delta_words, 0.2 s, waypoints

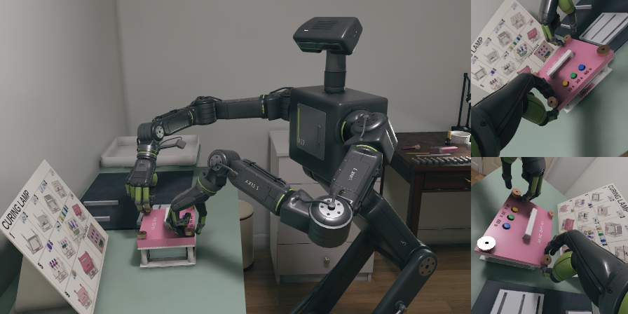R -271 553 1239, 0 100 0, -18 0 -98, 32, tips 15 23 124, 23 71 125, 6 71 125, -10 40 66, -22 39 60. L -134 555 1084, 0 100 0, 98 0 -17, 32, tips 15 -23 124, 24 -70 125, 6 -71 125, -10 -40 65, -22 -39 59. Base. Camera 661, -1 31 95, 100 2 0

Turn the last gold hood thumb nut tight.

R right 0 ccw 21 close 6t500504500i500495500m500495500r500500500l500500500 L right 0 ccw 20 close 5t500496500i500503500m500505500r500500500l500500500 B500500500
